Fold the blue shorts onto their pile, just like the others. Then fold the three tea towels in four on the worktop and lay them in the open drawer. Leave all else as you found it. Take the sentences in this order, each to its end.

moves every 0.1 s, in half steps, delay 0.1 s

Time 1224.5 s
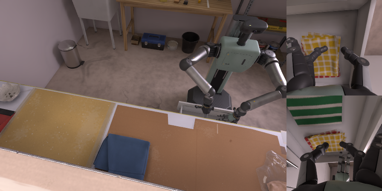C553 R641840453517598496522501598028t500476645i523602630m500522647r477603629e586741510 L698861450498599514594507467036t500528645i523403634m500475646r477397629e765758457

L494456493493494498500e494468500
L494454493493494498500i500496496e489456499
L493454492493494498500e487450500
L493458492493494498500i500496497e486458502
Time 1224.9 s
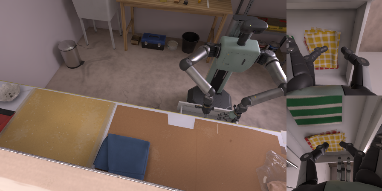C553 R641840453517598496522501598028t500476645i523602630m500522647r477603629e586741510 L697852449499600508596503471036t500528645i523400632m500475646r477397629e764750457

L495466491493494498500i500498498e486470502
L499478496i500496497e492478502
L499486498i500498498e494486502
Li500499499e498500501
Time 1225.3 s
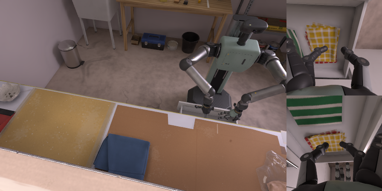C553 R641840453517598496522501598028t500476645i523602630m500522647r477603629e586741510 L696844447501600504597500475036t500528645i523397629m500475646r477397629e762742458

hold
Li500498498
L501500502500498500500
R497498503 L497502503500496500500
